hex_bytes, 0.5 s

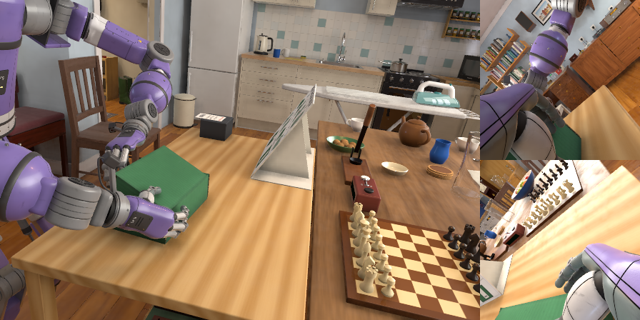R -111 370 651, 13 24 96, 88 43 -22, 53, tips 22 10 124, 21 77 125, 4 78 125, -13 79 122. L -251 381 744, 12 87 -48, 14 46 88, 47, tips 15 -16 125, 21 -78 126, 4 -77 125, -12 -77 121. Base. Camera 1230, 4 36 93, 99 -11 0

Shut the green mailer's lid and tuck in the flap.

7AF822812800800800C2D82C8BE7EA7EF7A37F38007C07F78067EA80189980B7C980080080081B8008008008008008008008008007FE7F17FE800800800
